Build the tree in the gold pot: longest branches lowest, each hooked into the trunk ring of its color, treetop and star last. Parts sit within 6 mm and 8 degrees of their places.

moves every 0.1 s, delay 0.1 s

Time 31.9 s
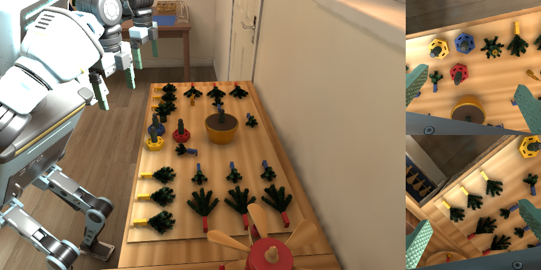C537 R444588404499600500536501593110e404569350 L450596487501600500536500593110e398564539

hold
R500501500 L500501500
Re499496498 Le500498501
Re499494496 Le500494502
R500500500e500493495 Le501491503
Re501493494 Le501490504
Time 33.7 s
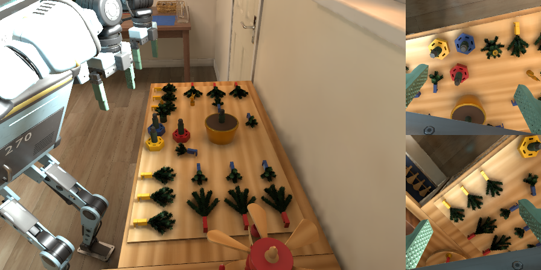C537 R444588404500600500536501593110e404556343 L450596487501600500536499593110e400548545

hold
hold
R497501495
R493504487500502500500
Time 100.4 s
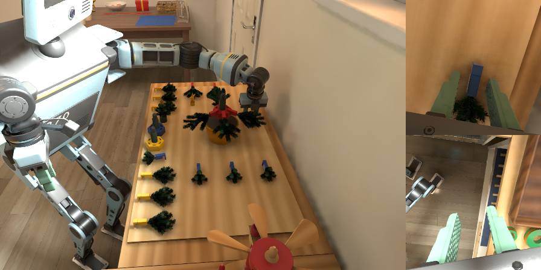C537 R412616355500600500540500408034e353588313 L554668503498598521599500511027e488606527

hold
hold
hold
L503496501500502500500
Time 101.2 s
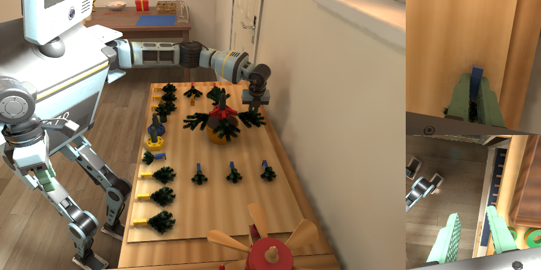C537 R412616355500600500540500408034e353588313 L560664509503598520599500485011e488604528

L513487544500542500500
L504490547500544500500
L495494547500544500500
L486499545500544500500
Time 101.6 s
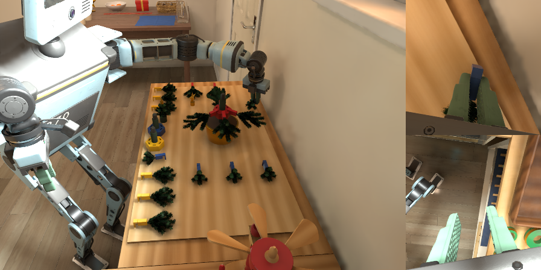C537 R412616355500600500540500408034e353588313 L562660528515598515570500429011e481602544

L479504541500544500500
L474513530500540500500
L473519520499534501500
L481519509500521501500
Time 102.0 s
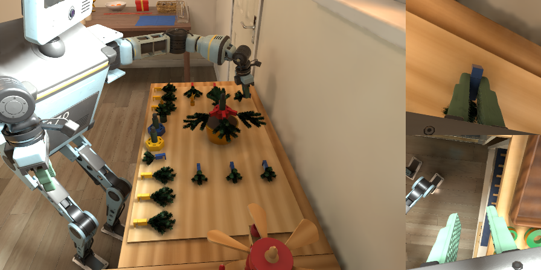C537 R412616355500600500540500408034e353588313 L553664542521598504519500402011e469602563

L491514503500510501500
L497509499
L500504500
hold
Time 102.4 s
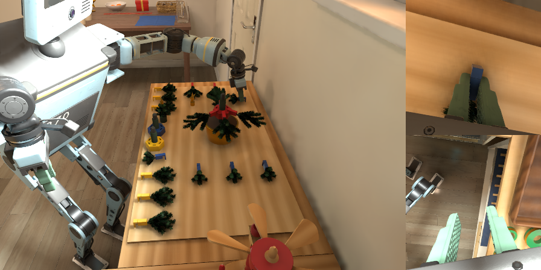C537 R412616355500600500540500408034e353588313 L550669543521598502510500400011e467603565

hold
hold
L500500500500500500515
hold
hold
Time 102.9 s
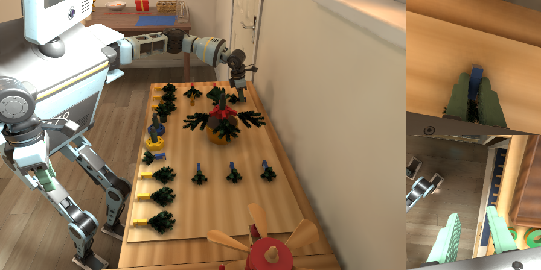C537 R412616355500600500540500408034e353588313 L550669543521598502510500401026e467603564

hold
L500497501500500500508
L501491502
L499478507500498499500
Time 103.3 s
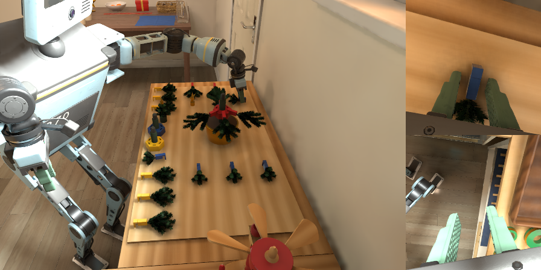C537 R412616355500600500540500408034e353588313 L550668544520598502510500401034e467602565

L495460514500495499500
L482454523501487499500
L464462530501476498500
L450477534501467498500
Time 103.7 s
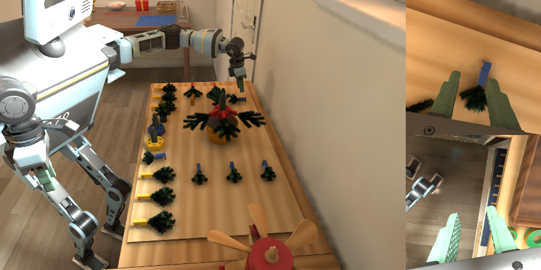C537 R412616355500600500540500408034e353588313 L547654549521598504519500402034e462599569

L442491534501464498500
Re500500499 L439502532502463498500e450498525
L438508530502462498500e451499520
L439513528502462498500e452499516
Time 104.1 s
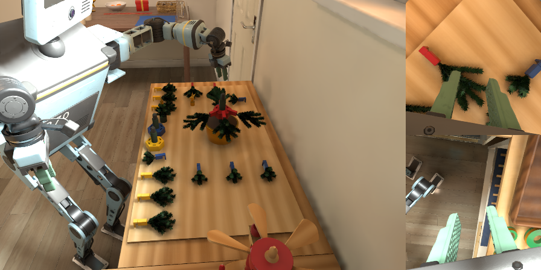C537 R412616355500600500540500408034e353588313 L520649566519596519571500429034e436596585

L439515527503461499500e458499511
L444515524503460500500
L452514520503461500500
L466511514502469500500
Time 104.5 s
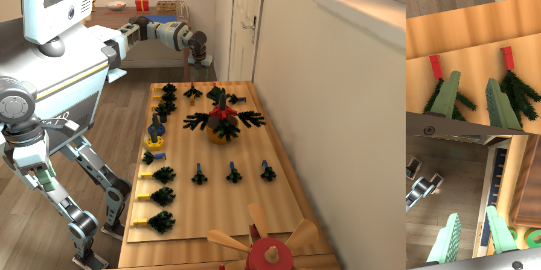C537 R412616355500600500540500408034e353587313 L496655577506595530598500480034e420595589

L482506507501480500500
L494503502501490501500
L499501500
L500500500
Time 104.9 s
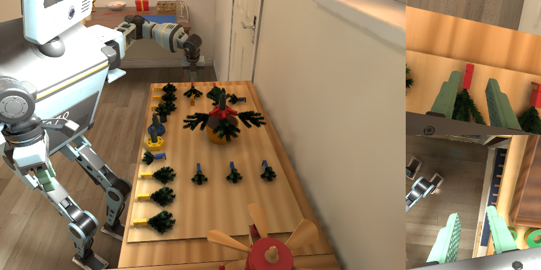C537 R412616355500600500540500408034e353587313 L489657580498594533600500506034e419594589

hold
hold
L499508499
L497516498e500504500
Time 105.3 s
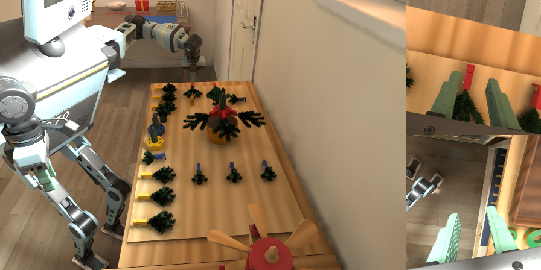C537 R412616355500600500540500408034e353587313 L489659580498594533600500506034e419594589

L497523498e501505500
L498524499499500499500
L499518499
L500510500500500500466
